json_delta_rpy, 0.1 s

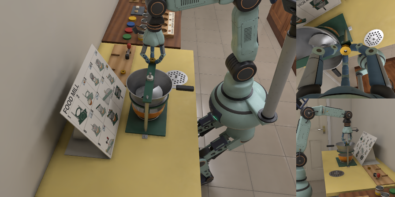R 410 -42 231, 0 0 -100, -96 -29 0, 27, tips 0 -22 147, 18 11 146, -20 10 148. Base. Camera 682 814 882, -21 -67 -71, -97 26 4

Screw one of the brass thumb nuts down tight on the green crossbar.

{"arm": {"position": {"x": 0.6, "y": -0.2, "z": 0.0}, "rotation": {"roll": 0.0, "pitch": 0.0, "yaw": 11.0}, "grip": 0.24}}
